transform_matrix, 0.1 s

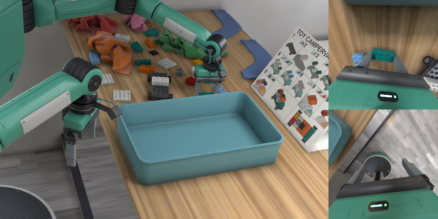R 505 -205 226, 0 0 -100, 0 -100 0, 110. L 714 489 21, 0 -1 -100, -90 -43 0, 62. Base. Camera 891 -1080 1025, -17 80 -57, 96 27 10
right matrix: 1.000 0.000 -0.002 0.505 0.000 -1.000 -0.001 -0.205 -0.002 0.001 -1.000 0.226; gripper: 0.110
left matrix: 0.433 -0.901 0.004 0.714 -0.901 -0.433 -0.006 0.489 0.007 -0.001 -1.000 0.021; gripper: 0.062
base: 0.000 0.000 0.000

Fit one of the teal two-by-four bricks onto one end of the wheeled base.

right matrix: 1.000 0.000 -0.001 0.505 0.000 -1.000 0.000 -0.205 -0.001 0.000 -1.000 0.226
left matrix: 0.433 -0.901 0.004 0.713 -0.901 -0.433 -0.006 0.490 0.007 -0.001 -1.000 0.030; gripper: 0.052
